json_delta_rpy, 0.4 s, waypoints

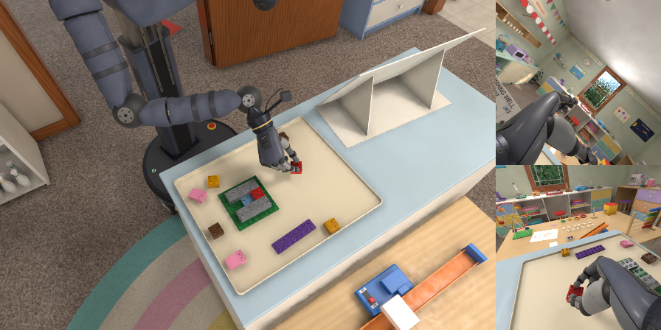R 623 -36 873, 46 43 -78, 63 -78 -7, 7, tips 15 30 124, 16 59 126, 7 45 63, -10 41 57, -22 42 51. L 485 212 1284, 52 -86 -1, -84 -51 -18, 96, tips 15 12 123, 21 -106 124, 4 -106 125, -13 -107 122, -28 -104 102. Camera 906 -481 1662, -40 38 -84, 72 70 -3

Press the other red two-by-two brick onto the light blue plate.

{"right": {"position": {"x": -15.8, "y": -58.1, "z": 9.3}, "rotation": {"roll": 0.8, "pitch": 2.5, "yaw": -16.8}, "grip": 0.00, "thumb": {"thumb_x": 1.0, "thumb_y": 16.0, "thumb_z": -5.0}, "index": {"index_x": 2.0, "index_y": -16.0, "index_z": -6.0}, "middle": {"middle_x": 0.0, "middle_y": 0.0, "middle_z": -0.4}, "ring": {"ring_x": 0.0, "ring_y": 2.0, "ring_z": -1.0}, "little": {"little_x": 0.6, "little_y": -0.6, "little_z": 0.4}}, "left": {"position": {"x": -0.3, "y": 0.3, "z": -0.2}}}
